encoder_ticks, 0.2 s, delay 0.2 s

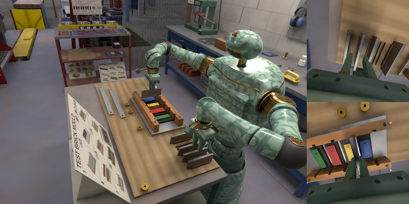R joints 118 61 -94 116 -118 117 16, 453 -282 991, 0 0 -100, 0 -100 0, 10. L joints 110 46 -92 123 -119 111 41, 425 175 951, 0 1 -100, 0 -100 -1, 28. Torso joints 245. Base. Camera 870 644 1564, -36 -76 -54, -92 39 5
3387,2739,974,3365,703,3381,2231,10,3297,2575,1007,3445,690,3308,2511,28,245,0,0,2048

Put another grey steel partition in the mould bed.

3367,2739,975,3376,698,3363,2251,7,3253,2574,989,3454,656,3272,2538,28,245,0,0,2048
